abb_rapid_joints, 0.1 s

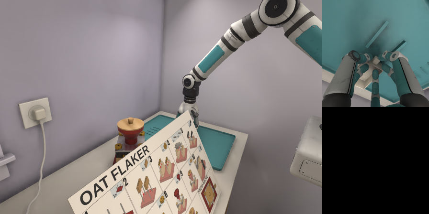R joints -1 42 98 0 40 2, 619 8 828, 0 0 -100, 100 -3 0, 35, tips 0 -25 147, 24 -8 146, 15 21 147, -15 21 146, -24 -8 146. Torso joints 661. Base. Camera 166 722 1259, 62 -70 -36, -73 -68 4
MoveAbsJ [-0.7,42.1,97.7,0.2,40.0,2.2], vmax, fine, tool0;
g_MoveTo 34.8;
Set_thumb [0.0,-25.3,146.6];
Set_index [24.5,-7.5,146.4];
Set_middle [14.9,20.9,146.5];
Set_ring [-14.6,20.7,146.1];
Set_little [-24.4,-8.1,146.3];
Set_torso [660.8];
Set_base [0.0,0.0,0.0];

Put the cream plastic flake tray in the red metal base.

MoveAbsJ [-0.7,43.7,97.3,0.3,38.8,1.7], vmax, fine, tool0;
g_MoveTo 26.2;
Set_thumb [0.0,-20.6,146.6];
Set_index [19.6,-6.6,146.4];
Set_middle [12.0,17.0,146.5];
Set_ring [-12.6,17.8,146.1];
Set_little [-20.5,-7.1,146.3];
Set_base [-0.1,0.1,0.0];
